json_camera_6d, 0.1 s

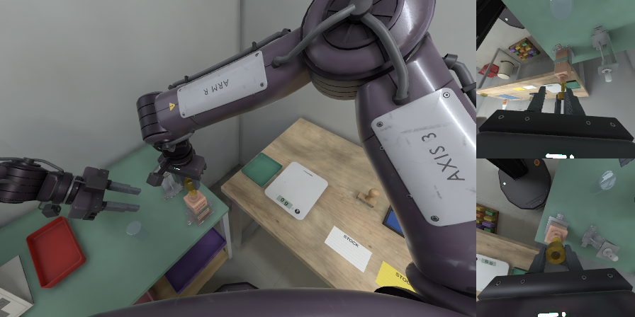R -144 75 553, -1 64 77, -95 -23 19, 36. L -274 108 486, 68 31 66, -25 -75 61, 40. Base. Camera 648, 0 -64 -77
{"right": {"position": [-0.144, 0.075, 0.553], "rotation": [-0.299, 0.736, -0.608, -0.954, -0.235, 0.185], "gripper": 0.036}, "left": {"position": [-0.274, 0.108, 0.486], "rotation": [-0.684, 0.588, 0.432, -0.254, -0.747, 0.615], "gripper": 0.040}, "base": [0.000, 0.000, 0.000]}

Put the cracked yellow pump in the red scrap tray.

{"right": {"position": [-0.128, 0.051, 0.536], "rotation": [-0.340, 0.725, -0.599, -0.940, -0.266, 0.212], "gripper": 0.000}, "left": {"position": [-0.232, 0.090, 0.494], "rotation": [-0.648, 0.660, 0.381, -0.378, -0.713, 0.591], "gripper": 0.040}, "base": [0.000, 0.000, 0.000]}
